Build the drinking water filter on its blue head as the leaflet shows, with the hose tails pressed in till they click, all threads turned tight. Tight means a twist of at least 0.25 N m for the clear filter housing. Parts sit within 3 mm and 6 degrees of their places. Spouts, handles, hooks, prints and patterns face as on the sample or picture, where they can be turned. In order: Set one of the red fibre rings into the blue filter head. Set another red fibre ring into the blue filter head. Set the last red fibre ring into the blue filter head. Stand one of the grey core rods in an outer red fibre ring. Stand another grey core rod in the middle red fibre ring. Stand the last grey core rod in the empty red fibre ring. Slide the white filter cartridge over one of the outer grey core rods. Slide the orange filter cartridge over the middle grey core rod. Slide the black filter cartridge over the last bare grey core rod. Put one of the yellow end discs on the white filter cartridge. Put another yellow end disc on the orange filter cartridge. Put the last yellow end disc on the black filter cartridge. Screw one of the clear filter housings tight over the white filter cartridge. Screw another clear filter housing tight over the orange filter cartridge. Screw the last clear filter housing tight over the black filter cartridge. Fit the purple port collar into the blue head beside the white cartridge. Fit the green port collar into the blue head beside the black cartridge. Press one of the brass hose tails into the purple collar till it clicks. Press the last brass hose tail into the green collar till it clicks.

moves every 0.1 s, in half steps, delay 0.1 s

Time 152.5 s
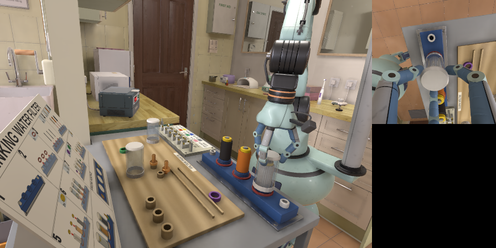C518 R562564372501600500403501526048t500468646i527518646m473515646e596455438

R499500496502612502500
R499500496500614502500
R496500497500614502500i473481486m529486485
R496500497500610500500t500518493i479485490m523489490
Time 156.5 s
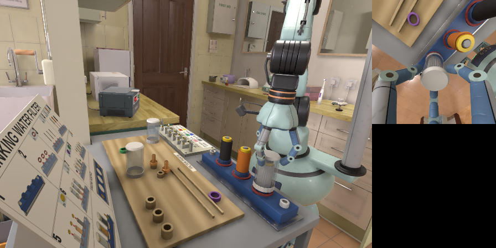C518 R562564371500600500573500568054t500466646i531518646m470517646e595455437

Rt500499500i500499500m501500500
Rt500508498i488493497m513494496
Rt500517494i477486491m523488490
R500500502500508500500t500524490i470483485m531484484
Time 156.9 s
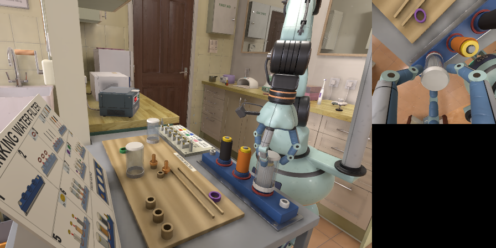C518 R562564371500600500566500575051t500468646i531518646m471516647e595455437

R500500502500548500500m530484484
R500500500500590500500
R500500500502608500500i471485486
R500500502502614500500m529484485
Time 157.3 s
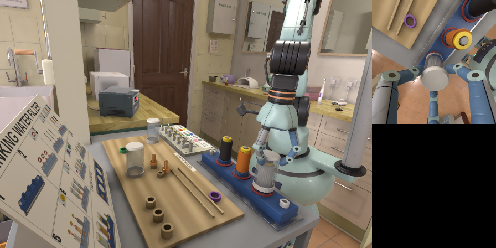C518 R562564371500600500588500548048t500469646i530516646m473515646e595455437

R500500500500614500500
R502500500500614500500
R502500500502616500500
R502500500502616500500
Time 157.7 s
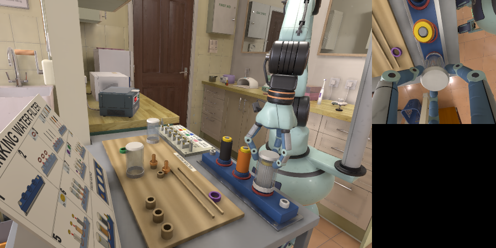C518 R562564371501600500594499465048t500469646i530516646m473515646e595455437

R502500498500616502500
R502500498500616502500
R502500498500614500500
R502500498500612500500
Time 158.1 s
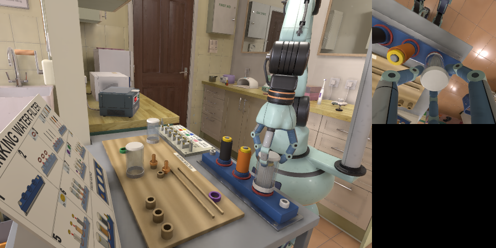C518 R562564372500600500533500406048t500469646i529516646m472515646e595455437

R503500496502614500500
R501500496502614500500
R501500496500616500500
R501500496500614502500i471487487
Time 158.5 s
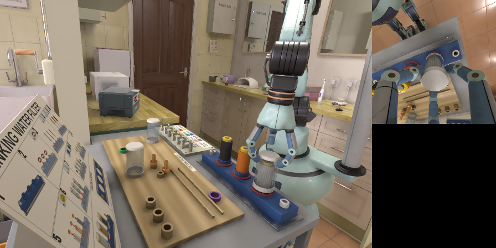C518 R562564372500600501451501413048t500469646i529516646m472514646e595455437

R499500496500614502500
R499500496500614500500
R499500496500616500500
R497500495500614500500
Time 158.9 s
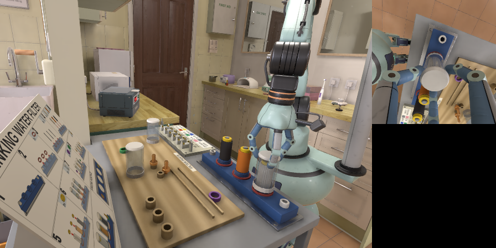C518 R563565372500600500402501481048t500469646i529516646m472514646e595455437

R496500497500616502500
R496500497502616502500
R496500497502614500500
R496500499500614500500
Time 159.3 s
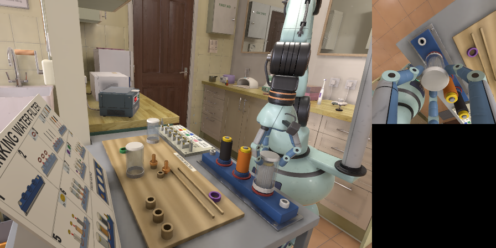C518 R563565371500600501422500563048t500469646i529516646m472514646e595455437

R496500499500614502500
R498500500502608502500t500517494i478489492m524489490
R498500500500580500500t500506499i492496498m508496498
R498500502500552500500t500499500i501500500m499500500
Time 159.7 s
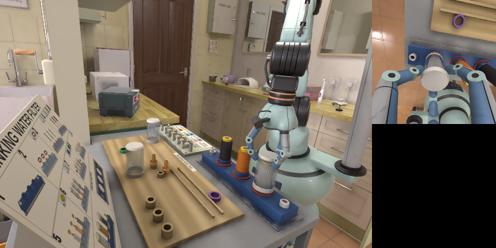C518 R563565371500600500495500600048t500469646i529517646m472514646e595455437

R498500502500524500500t500497500i502501500m497501500
Rt500496500i504503500m496502500
R498500500500500500500t500495500i505503500m496504500
Rt500495500i503502500m497504500
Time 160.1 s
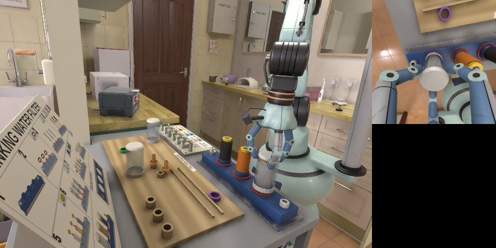C518 R562565371501600500518500598054t500466646i531518646m468515647e595455437

R500500500500492500500t500497500m499503500
R500500500500452500500
R500500500500410500500
R500500500500390500500
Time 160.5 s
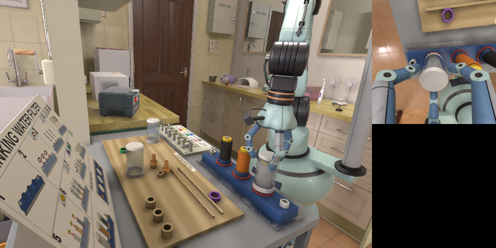C518 R562565371501600500503500600062t500461646i534520646m466519647e595455437

R500500500500386500500
R500500500498386498500
R500500500498386498500
R500500500500386500500
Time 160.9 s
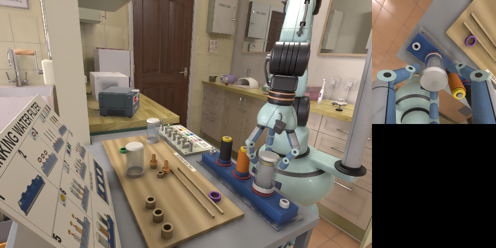C518 R562565371501600500427500569062t500461646i534520646m466519647e595455437

R500500500500386500500
R500500498500388498500
R500500500498386498500
R500500500498386500500
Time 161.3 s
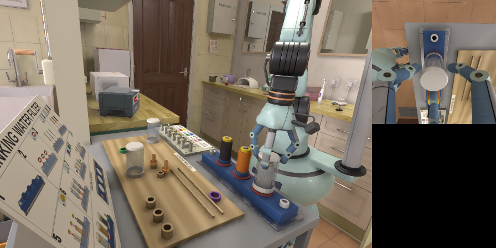C518 R562565371500600501400500490062t500461646i534520646m466519647e595455437

R500500500500386500500
R500500500500386500500
R500500500500386498500
R500500500500386498500
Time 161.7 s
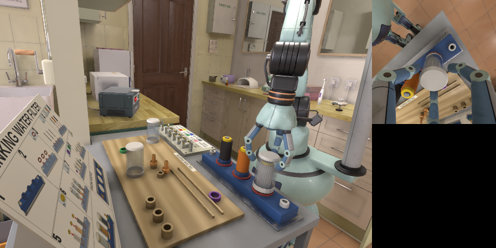C518 R562565371500600500435500424062t500461646i534520646m466519647e595455437

R500500498498384500500
R500500500498386500500
R500500500500384500500
R500500500500386500500
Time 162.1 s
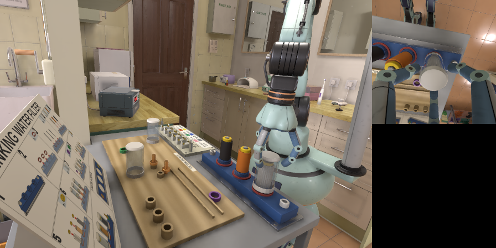C518 R562565371500600500526500403062t500461646i534520646m466519647e595455437

R500500500500386500500
R500500500500386500500
R500500500500388498500
R500500500500386498500
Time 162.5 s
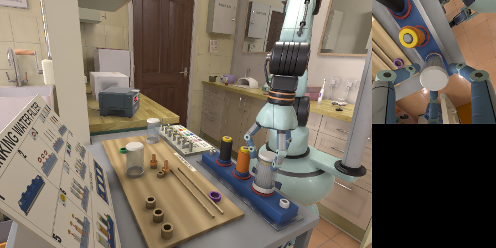C518 R562565371500600500590500457062t500461646i534520646m466519647e595455437

R500500500498386500500t500504500i496498500m505498500
R500500500498386500500
R500500500500392500500t500504500i496498500m505498500
R500500500500420500500t500504500i496498500m504497500
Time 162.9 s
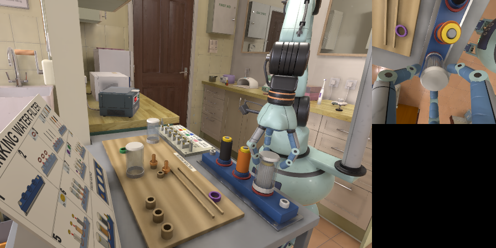C518 R562565371500600500591500540056t500464646i531518646m469518647e595455437

R500500500500450500500t500504500i496497500m500499500
R500500500500476500500t500504500i501500500
R500500500500492500500t500503499i496496499m507497498
Rt500512496i484489494m519490493
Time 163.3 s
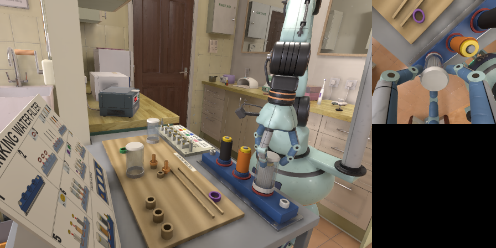C518 R562565371500600501567500575052t500467647i529519647m470517647e595455437

Rt500521492i473483487m529485486
R500500500500508500500t500523491i471482485m531484484
R500500500500548500500
R498500500500590500500i471483485m529484485
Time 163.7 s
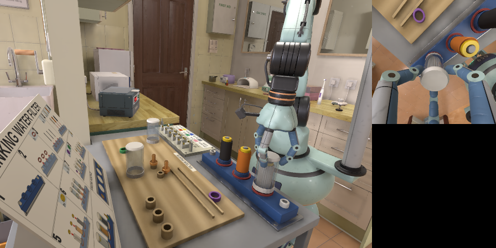C518 R562565371500600501568500574048t500469646i528517646m473515646e595455437

R498500500500610500500
R500500500500614500500
R500500500502614500500
R500500500502616500500
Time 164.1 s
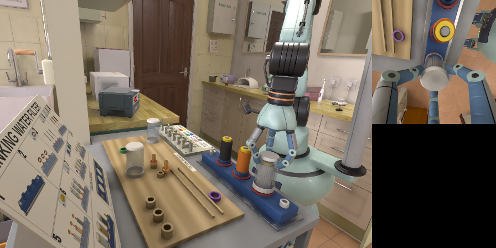C518 R562565371500600500600500507048t500469646i529517646m473515646e595455437

R500500500500614502500
R500500500500614502500
R502500498500614500500
R502500498500616500500
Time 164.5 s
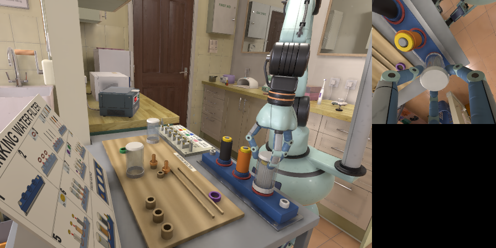C518 R562565371500600500578500437048t500469646i529517646m473515646e595455437

R500500498500614500500
R500500498502614500500
R500500498502614500500
R501500496500616500500
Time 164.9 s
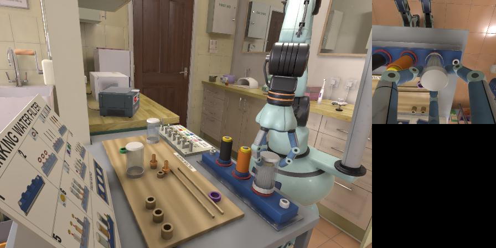C518 R562565371500600501492501400048t500468646i528517646m473515646e595455437

R501498496500614502500
R501498496500614502500t500523490i471485485
R501500496500614500500
R501500496500614500500
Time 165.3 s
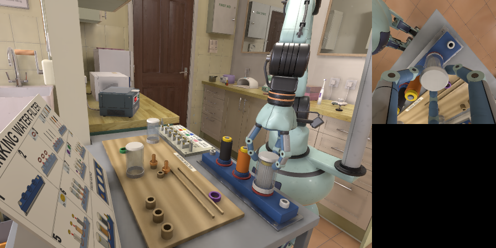C518 R562565371500600501419500442048t500468646i528517646m472514646e595455437

R499498496500616502500
R498498498500614502500
R498498498500614500500t500523490i473484486m530486485
R498498498500616500500
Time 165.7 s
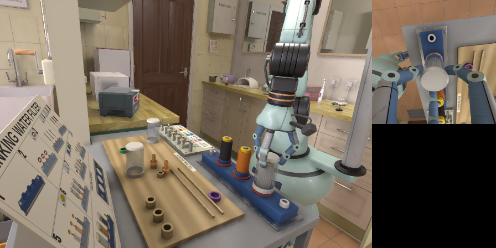C518 R562565371500600500403500523048t500468646i527517646m472514646e595455437

R498498498500616502500
R498498498500616502500
R498498498500614500500
R498498498502608500500t500517494i478487491m523488490
